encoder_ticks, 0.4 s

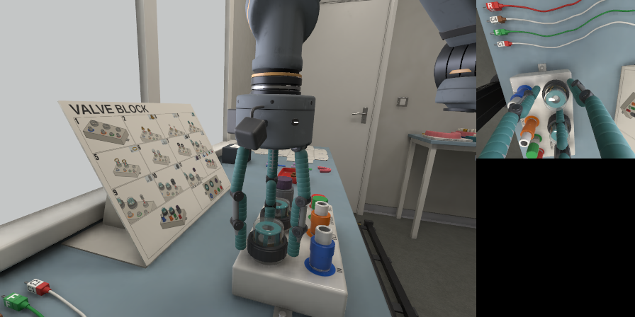R joints -1 -33 43 98 -11 46 76, 538 227 83, -1 0 -100, 81 59 -1, 68. Torso joints 773. Camera 496 542 269, 27 -94 -22, -96 -28 3
2033,1669,2533,3168,1918,2572,2916,68,773

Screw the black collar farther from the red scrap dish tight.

2035,1667,2546,3171,1924,2552,2921,68,773
